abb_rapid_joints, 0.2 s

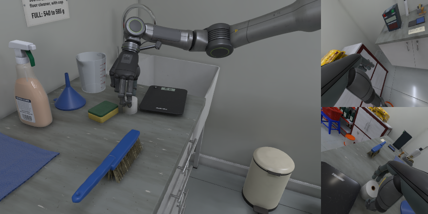R joints 33 51 58 79 -86 -68, 664 -580 56, 0 0 -100, 57 82 0, 65, tips 18 15 148, 28 98 149, 7 98 149, -12 48 79, -25 46 71. L joints 36 53 98 50 -93 16, 689 495 241, 0 0 -100, -100 0 0, 114, tips 18 13 147, 25 -124 148, 5 -124 149, -15 -125 145, -33 -123 122. Torso joints 832. Camera 912 176 468, -39 -78 -49, -91 42 5
T_ROB_R: MoveAbsJ [32.6,50.9,57.7,79.5,-85.9,-68.5], vmax, fine, tool0;
T_ROB_R: g_MoveTo 65.5;
T_ROB_R: Set_thumb [17.8,14.5,148.0];
T_ROB_R: Set_index [28.2,97.7,149.0];
T_ROB_R: Set_middle [7.3,97.9,149.2];
T_ROB_R: Set_ring [-11.6,47.5,78.6];
T_ROB_R: Set_little [-24.9,46.4,70.9];
T_ROB_L: MoveAbsJ [36.1,53.1,98.4,49.6,-93.3,16.5], vmax, fine, tool0;
T_ROB_L: g_MoveTo 114.2;
T_ROB_L: Set_thumb [17.9,12.6,147.0];
T_ROB_L: Set_index [25.1,-124.1,148.4];
T_ROB_L: Set_middle [4.8,-124.5,149.1];
T_ROB_L: Set_ring [-14.9,-125.3,144.6];
T_ROB_L: Set_little [-33.4,-122.9,122.4];
Set_torso [831.8];

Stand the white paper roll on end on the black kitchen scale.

T_ROB_R: MoveAbsJ [32.4,49.8,56.2,78.3,-85.0,-70.6], vmax, fine, tool0;
T_ROB_R: g_MoveTo 66.0;
T_ROB_R: Set_thumb [18.0,13.9,148.0];
T_ROB_R: Set_index [28.2,97.0,149.0];
T_ROB_R: Set_middle [7.4,97.4,149.2];
T_ROB_R: Set_ring [-11.7,47.3,78.6];
T_ROB_R: Set_little [-24.5,46.5,71.0];
